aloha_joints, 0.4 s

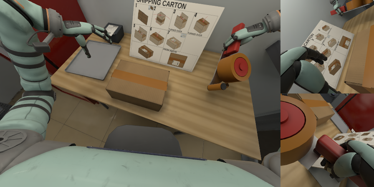R joints 58 69 -24 75 149 -116 -25, 524 -350 170, 1 3 -100, 12 99 3, 0, tips 15 56 90, 19 49 102, 5 29 76. L joints 43 44 10 127 121 -119 41, 433 193 228, 15 -21 -97, -56 79 -26, 81, tips 13 11 103, 18 -89 104, 4 -90 105. Torso joints 229. Base. Camera 136 5 472, 43 5 -90, 9 -100 -1
[0.749, 0.770, 0.172, 2.213, 2.120, -2.075, 0.710, 1.00, 0.013, 0.011, 0.103, 0.018, -0.089, 0.104, 0.004, -0.090, 0.105, 1.019, 1.197, -0.416, 1.311, 2.603, -2.026, -0.428, 0.00, 0.015, 0.056, 0.090, 0.019, 0.049, 0.102, 0.005, 0.029, 0.076, 0.229, 0.000, 0.000, 0.000]

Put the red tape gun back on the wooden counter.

[0.748, 0.770, 0.172, 2.213, 2.121, -2.075, 0.709, 1.00, 0.013, 0.011, 0.104, 0.018, -0.089, 0.104, 0.004, -0.090, 0.105, 0.879, 1.096, -0.396, 1.257, 2.442, -1.947, -0.608, 0.00, 0.032, 0.071, 0.071, 0.017, 0.034, 0.094, 0.008, 0.023, 0.064, 0.229, 0.000, 0.000, 0.000]
